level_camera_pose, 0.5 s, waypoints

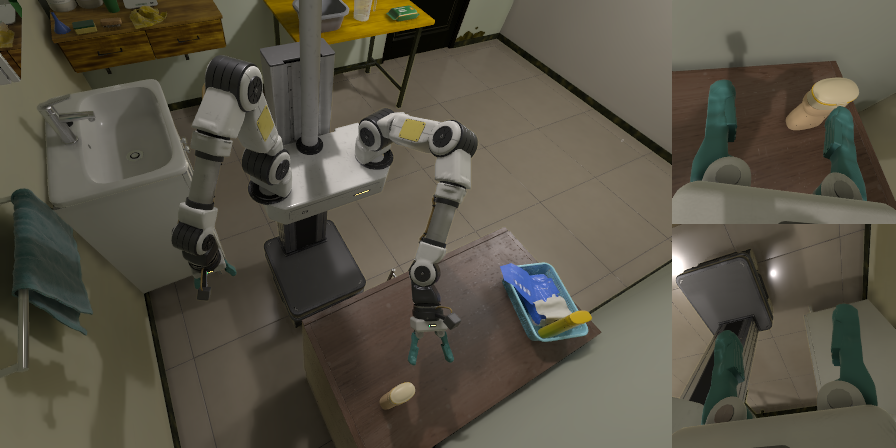R -252 784 353, 0 100 0, -90 0 -43, 72. L 273 778 166, 7 47 -88, -100 0 -8, 72. Camera 1741, 6 83 56, 100 -7 0
R437696338500600500410500457072 L568694291507547412400500492072

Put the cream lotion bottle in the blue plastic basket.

L552695284504550414400500495072
